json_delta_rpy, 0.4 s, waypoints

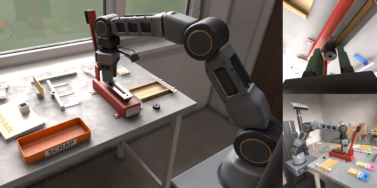R 562 199 87, -1 0 -100, -70 71 1, 34. Camera -149 563 504, 69 -50 -53, -56 -83 5

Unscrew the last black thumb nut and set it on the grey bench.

{"arm": {"position": {"x": 0.7, "y": 0.3, "z": -0.1}, "rotation": {"roll": 0.0, "pitch": 0.0, "yaw": -3.4}, "grip": 0.00}}
